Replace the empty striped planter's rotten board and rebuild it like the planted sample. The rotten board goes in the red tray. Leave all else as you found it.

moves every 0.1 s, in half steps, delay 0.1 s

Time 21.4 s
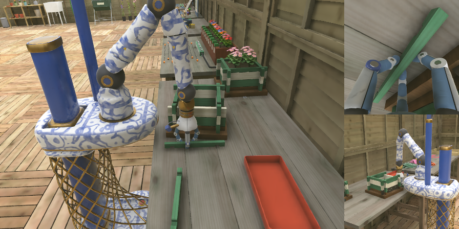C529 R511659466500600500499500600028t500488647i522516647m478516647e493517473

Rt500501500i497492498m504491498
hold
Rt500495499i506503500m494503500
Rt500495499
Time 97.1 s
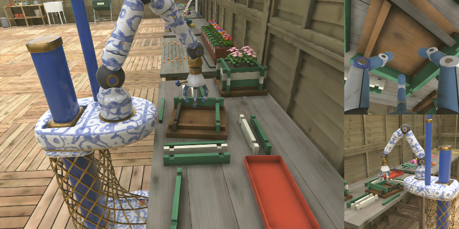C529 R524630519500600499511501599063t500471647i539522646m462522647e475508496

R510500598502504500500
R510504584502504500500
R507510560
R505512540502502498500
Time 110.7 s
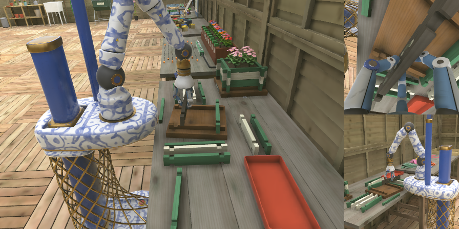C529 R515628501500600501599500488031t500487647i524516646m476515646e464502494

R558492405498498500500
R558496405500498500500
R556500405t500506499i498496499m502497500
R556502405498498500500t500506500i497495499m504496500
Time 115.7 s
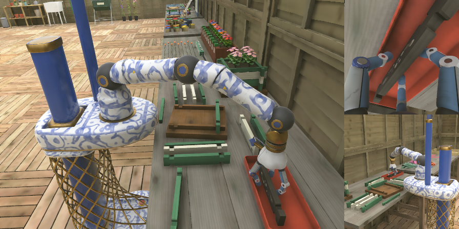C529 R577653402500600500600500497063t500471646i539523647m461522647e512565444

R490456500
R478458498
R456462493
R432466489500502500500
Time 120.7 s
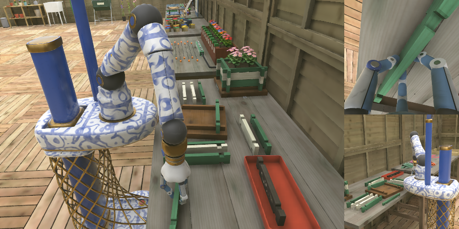C529 R500651392500600500599500490028t500487648i523515648m479515647e481523436

R501434540e485452558
R501432566
R502438586
R502450600
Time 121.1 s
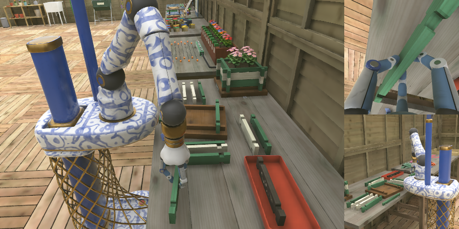C529 R500639402500600500599500490028t500487648i523515647m479515647e477512450

R504460606
R504468608500502500500
R502474610
R502480612502502502500
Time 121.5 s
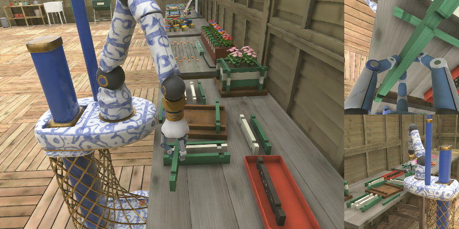C529 R500631424501600499599499489028t500487648i523515647m479515647e468503465

R504484612
R504488614
R502490614502502500500
R502492614
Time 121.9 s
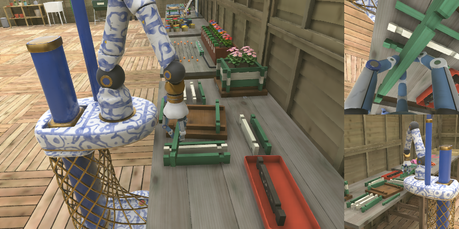C529 R501628448500600499599500488028t500487648i523515647m479515647e460499474

R504494614
R504498614
R504500614
R504502614502502500500
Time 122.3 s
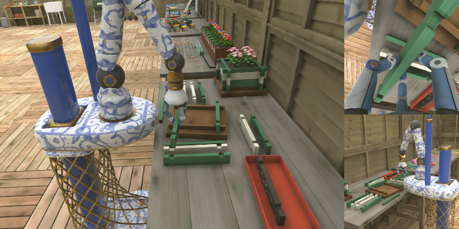C529 R501628471500600499599500487028t500487648i523515647m479515647e456498480

R504504614
R504508614
R502510616
R502514614
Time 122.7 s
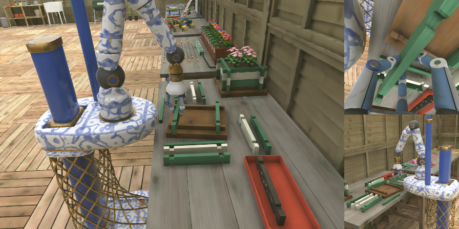C529 R501629495499600499599500486028t500487648i523515647m479515647e458499487

R504518610502502498500
R504524600
R504526584
R503528558
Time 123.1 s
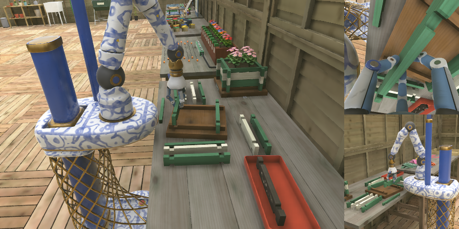C529 R502634518500600499599500486028t500487648i523515647m479515647e463503498

R503526534
R500516516
hold
hold
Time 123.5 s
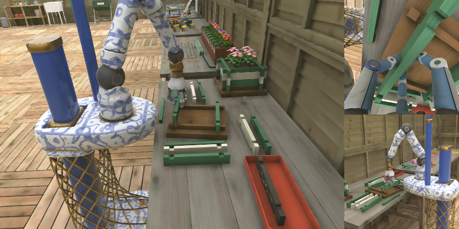C529 R502638523500600500599500486028t500487648i523515647m479515647e466505502

hold
R502510498500500502500
R502518498
R502522498502500502500
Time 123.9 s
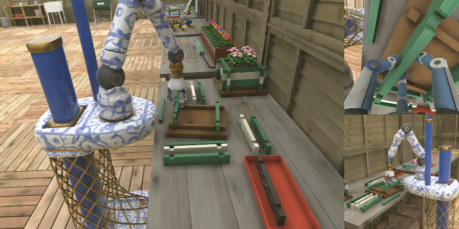C529 R502640523499600500599501486028t500487648i523515647m479515647e468506503

R500520500
R500520500
R500518500
R500516498
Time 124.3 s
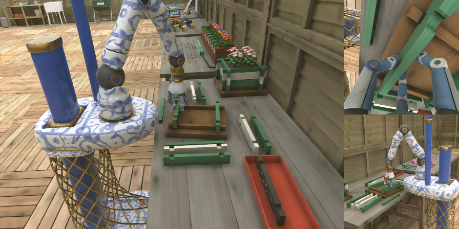C529 R502643523499600501599501486028t500487648i523515647m479515647e472508504

R500516498
R500516500
R500514500
R500508500
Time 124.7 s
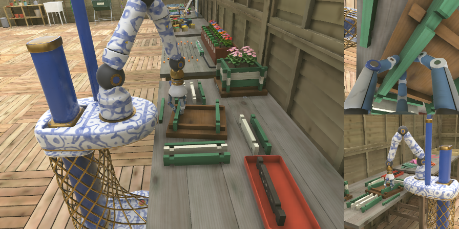C529 R502647523499600501599501486028t500487648i523515647m479515647e475510506

hold
Rt500504498m497498500
Rt500506497m496496500
Rt500495499i506504500m493501500
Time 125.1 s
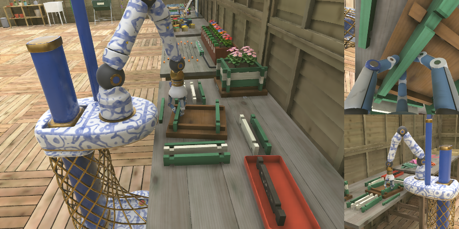C529 R502648523499600501599501485029t500486648i522514647m478515647e475510506

Rt500495499m494503500
Rt500495499i506505501m495504500
Rt500495499i507505501m495505500
Rt500495499i507503500m494504500
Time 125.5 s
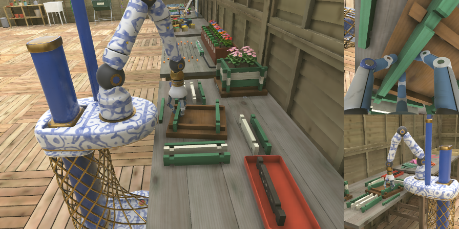C529 R502648523499600501599501485043t500480647i529519648m471518647e475511506

Rt500493500m493503500
R500500500t500493500i506502499m493503500
Ri506502499m494502500
hold
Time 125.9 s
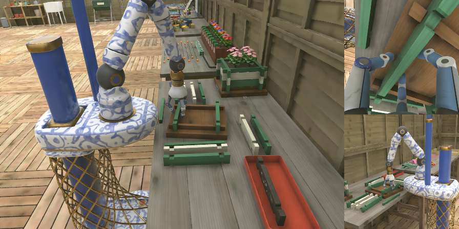C529 R502648523499600501599501486058t500472646i536521647m464522647e475511506

hold
hold
hold
R500484500
R500466502
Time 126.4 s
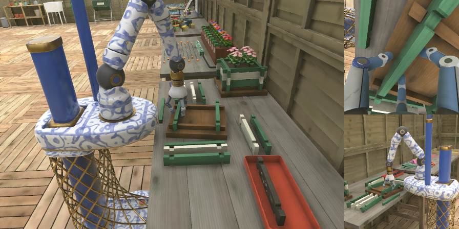C529 R502648523499600501599501486062t500472646i539522647m462523647e474510505

R498458508
R498460518498498500500
R499466540498496500500
R497472566500494500500
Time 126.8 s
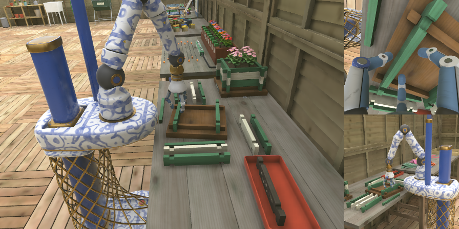C529 R502639525499600500599501486062t500472646i539522647m462523647e468506504

R496482588500494500500
R496488602500494500500
R494494608500492500500
R492498610500492500500
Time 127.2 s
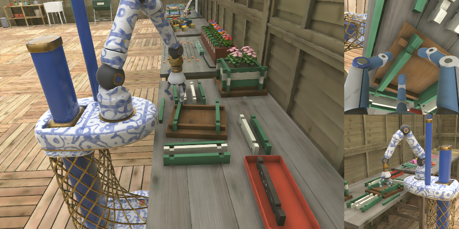C529 R501636544499600500600501491062t500472646i539522647m462523647e466509512

R494504608502492500500
R494506606502492500500
R494510608502492500500
R494512608502492498500
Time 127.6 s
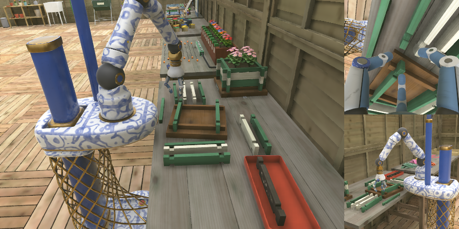C529 R499636567499600499600501497062t500472646i539522647m462523647e467516524

R496516608502492498500
R496518604502492498500
R496522592502494500500
R495522576502496500500
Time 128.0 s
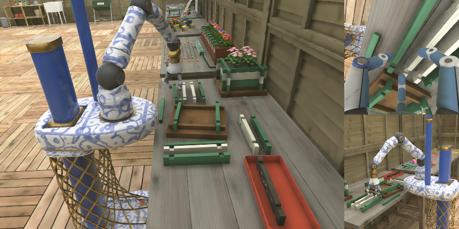C529 R498640589500600499600500503062t500472646i539522647m462523647e467528536

R497522552502496500500
R499522532
R500514516
hold
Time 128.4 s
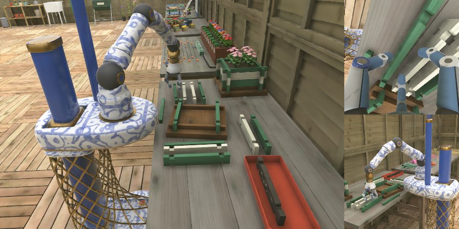C529 R498645599499600499600501505062t500472646i539522647m462523647e468534542

hold
hold
hold
R500510500500500498500
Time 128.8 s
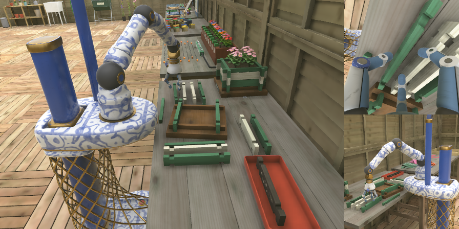C529 R498645600499600500600501505062t500472646i539522647m462523647e468534542

R500522498
R500534498
R498538498
R496534500
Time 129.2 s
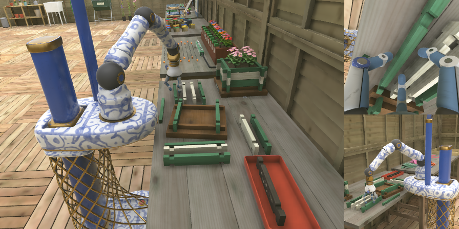C529 R498651599500600500600500505062t500472646i539522647m462523647e468537544

R494526500
R496514498
hold
hold
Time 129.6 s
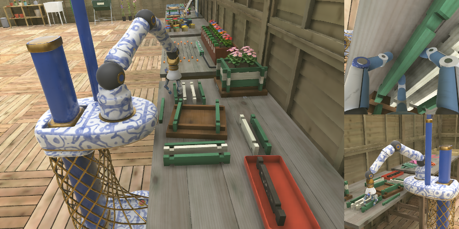C529 R497654599500600500600500505062t500472646i539522647m462523647e469539545

R500500500
Rt500506501i493496500m507496500
Rt500505502i494497501m506496501
Rt500505502i494497501m506496501
Rt500505501i494497500m506496500
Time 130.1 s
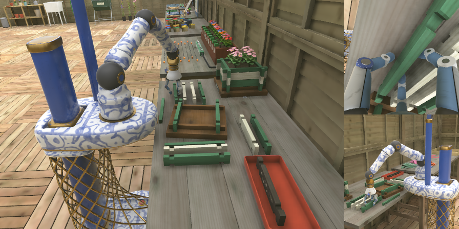C529 R497655599500600500600500505051t500476648i534519647m467519647e469539545

Rt500507500i493496500m507496499
Rt500508499i493496499m507496499
Rt500509499i494496500m507496500
Rt500508499i495497500m505497500
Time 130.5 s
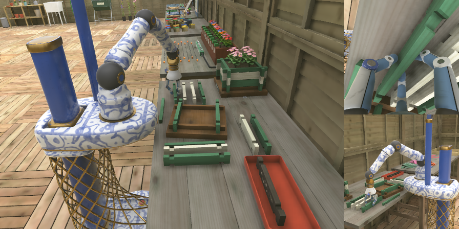C529 R497655599500600500600500505035t500484648i526516647m474515647e469539545

Rt500509498i495497500m504497500
Rt500511496i493495499m505495499
Rt500514494i493493498m506493498
Rt500515492i494490497m505491497
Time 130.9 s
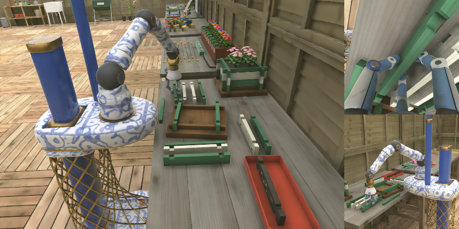C529 R497655599500600500600500505028t500488648i522516647m477516648e469539545

Rt500516491i496489497m504489497
R500496500i497490497
R500482500
R500464498500498500500
R504442494500494500500
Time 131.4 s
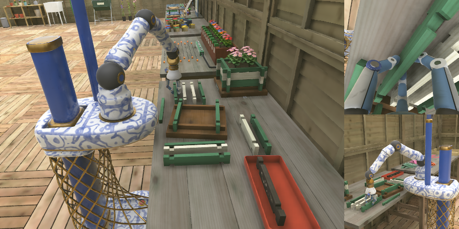C529 R497651599500600500600500505028t500488647i522516647m478516647e468537544

R506426486500492500500
R514414474500484500500
R519412462500474500500
R525422452500466500500
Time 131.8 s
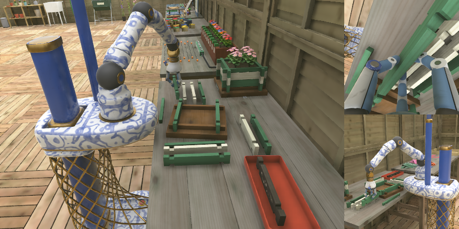C529 R499634594501600501599499517028t500488647i522516647m478516647e467526535

R527438445498464500500
R527452443498462500500
R527464441498462502500
R529474441498462502500
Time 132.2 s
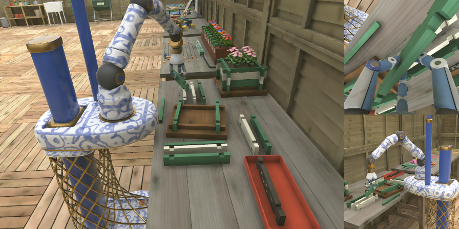C529 R504625584501600501592499539028t500488647i522516647m478516647e469517524

R529480443500462500500
R527484445500462500500
R527488443498462500500
R529494443498462500500
